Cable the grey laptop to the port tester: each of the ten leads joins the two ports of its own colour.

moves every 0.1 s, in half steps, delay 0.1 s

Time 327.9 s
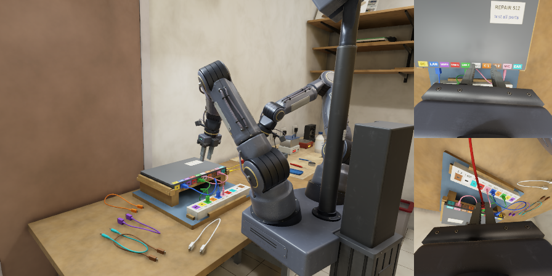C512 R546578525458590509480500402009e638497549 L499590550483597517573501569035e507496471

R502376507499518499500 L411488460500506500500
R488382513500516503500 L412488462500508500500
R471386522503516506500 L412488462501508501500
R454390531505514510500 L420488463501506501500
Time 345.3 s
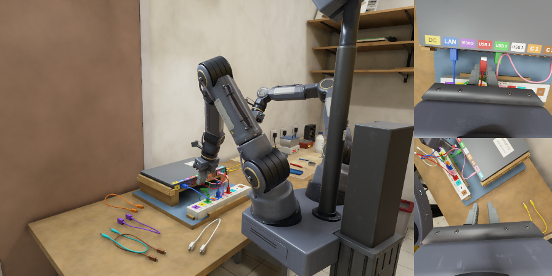C512 R554567588459588476466510594021e642506557 L497610525477595521569501572015e508493464

L482502513
L485498513
hold
hold
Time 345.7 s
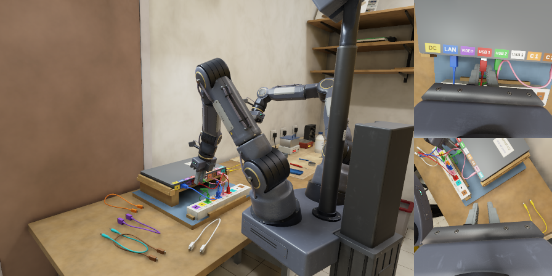C512 R554566588459588476466510594021e642506557 L494611528478595520569501572015e506495465

hold
L490498507
L488498510
L486498512
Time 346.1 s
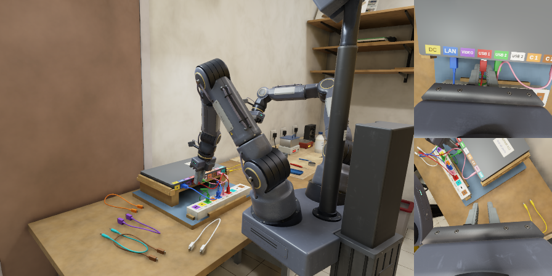C512 R554567588459588476466510594021e642506557 L493611528478595520569501572015e505495465

L486498512
L484498515
R499500499 L481498518504500504500
hold
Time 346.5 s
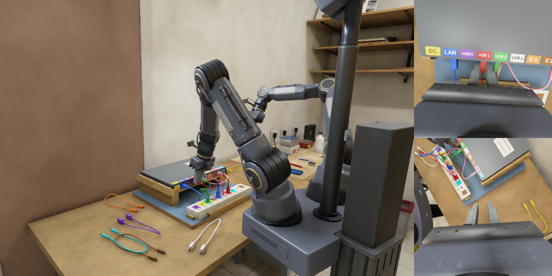C512 R554566588459588476466509594021e642506557 L493610529479596518569501573015e505496466

L479498516
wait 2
L489498509503500503500
L497500503500500500510
L500500500500500500509
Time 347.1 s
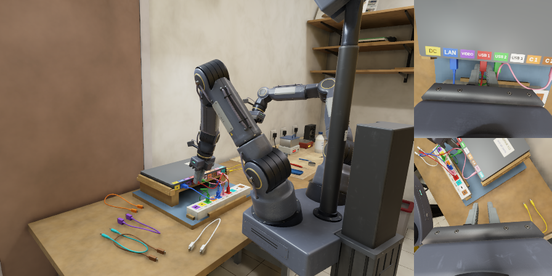C512 R554566587459588476466509594021e642506557 L493610529479596518569501573015e504496466

hold
hold
hold
hold
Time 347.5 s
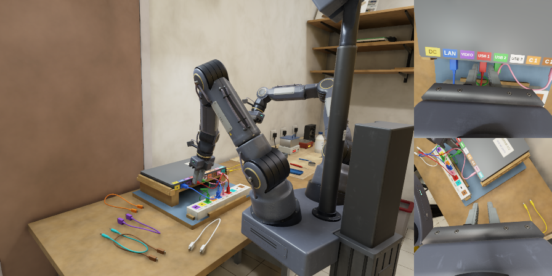C512 R554567588459588476466510594021e642506557 L493611529479596518569502573024e504496466

hold
hold
hold
hold
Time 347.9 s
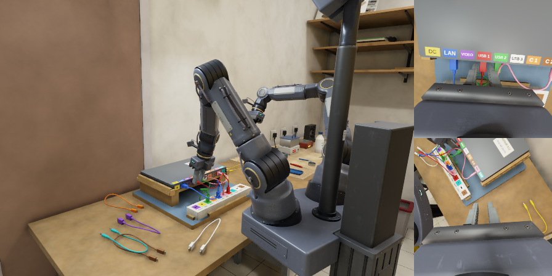C512 R554567588459588476466510594021e642506557 L493611529479596518569502573024e505496466

L500494497
L501472496
L503446497e504486463
L504424496
L504412493
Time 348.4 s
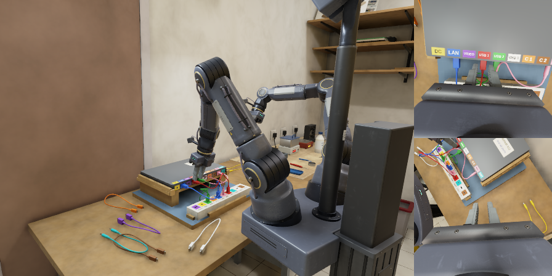C512 R554567588459588476466510594021e642506557 L493604529479596518569501573024e506494461

L504408490497500497500
L502406486496500493500
L502412477491500489500
L502416469488500486500
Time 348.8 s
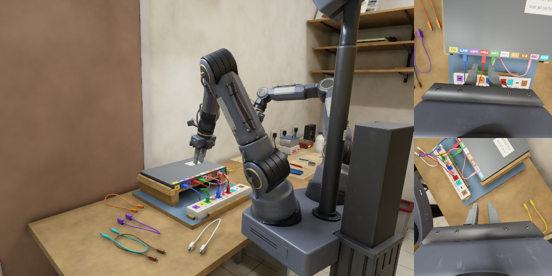C512 R554567588459588476466510594021e642506557 L493585527481597516569501573024e510489449

L500428467487500485500
L500448470488500486500
L499468480493500490500
L500482489
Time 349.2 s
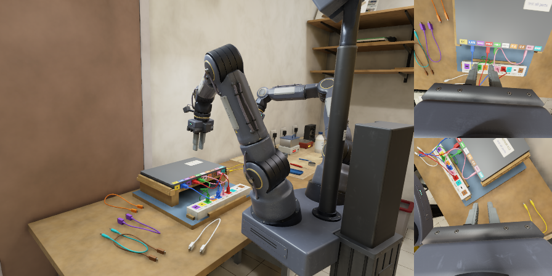C512 R554567588459588476466510594021e642506557 L493569521491599508569500573024e513487443

L500492494499500499500
hold
hold
hold
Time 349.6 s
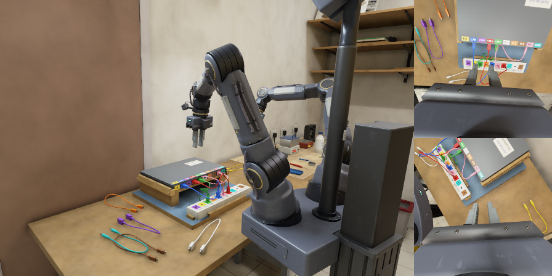C512 R554567588459588476466510594021e642506557 L493567519494600506569500573024e514487442

hold
B501499504
B504495515
L501500499 B509491531
B513487546
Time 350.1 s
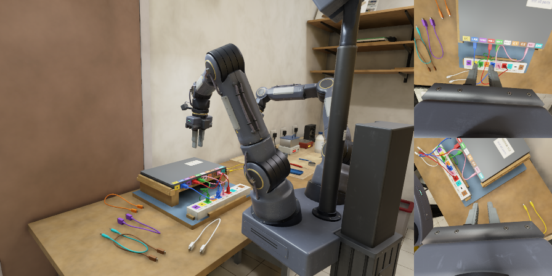C512 R552566588460588475464509593021e640506559 L492567518494600506567500574024e514487441

B516483557
B519481565
B520481567
B519481566
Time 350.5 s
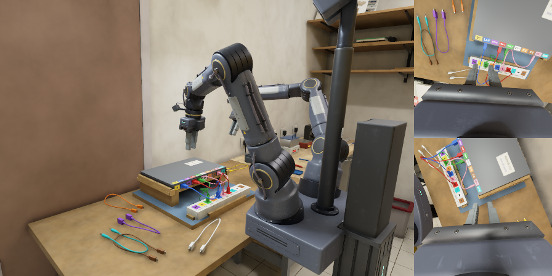C512 R533567588464588469449510586021e625506574 L485567509493600505554500584024e520487437

B517483561
B515485552
B511489538
B506494522
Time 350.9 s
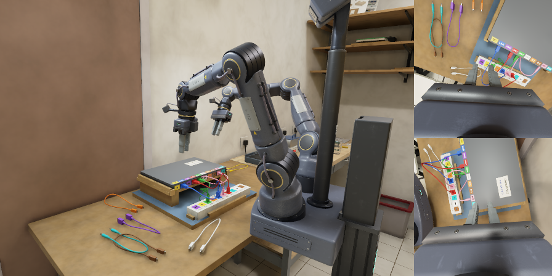C512 R511567584471588463434510575021e605506587 L479567498492600503538500593024e527487433

hold
hold
hold
hold
